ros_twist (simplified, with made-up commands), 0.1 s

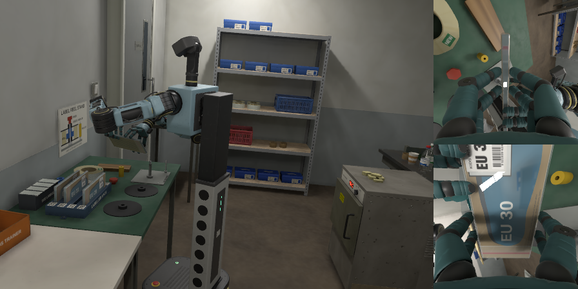R 338 89 1025, 7 81 -58, -6 -58 -81, 100, tips 19 -58 131, 19 58 131, -19 58 131, -19 -58 132. L 422 118 1063, -6 -57 -82, -8 -82 57, 11, tips 19 13 131, 19 -14 132, -19 -13 132, -19 12 132. Base. Camera -783 1649 1533, 36 -90 -25, -92 -39 8

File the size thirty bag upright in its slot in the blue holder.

right_twist: {linear: {x: 0.003, y: -0.010, z: 0.005}, angular: {x: 0.00, y: 0.00, z: 0.00}}
right_gripper: {position: 0.086}
right_thumb: {thumb_x: 0.000, thumb_y: -0.025, thumb_z: -0.005}
right_index: {index_x: 0.000, index_y: 0.035, index_z: -0.005}
right_middle: {middle_x: 0.000, middle_y: 0.040, middle_z: -0.005}
right_ring: {ring_x: 0.000, ring_y: -0.030, ring_z: -0.005}
left_twist: {linear: {x: 0.000, y: 0.000, z: 0.000}, angular: {x: 0.00, y: 0.00, z: 0.00}}
left_gripper: {position: 0.000}
left_thumb: {thumb_x: 0.000, thumb_y: -0.038, thumb_z: -0.020}
left_index: {index_x: 0.000, index_y: 0.059, index_z: -0.030}
left_middle: {middle_x: 0.000, middle_y: 0.061, middle_z: -0.030}
left_ring: {ring_x: 0.000, ring_y: -0.057, ring_z: -0.028}
cmd_vel: {linear: {x: 0.000, y: 0.000}, angular: {z: 0.00}}
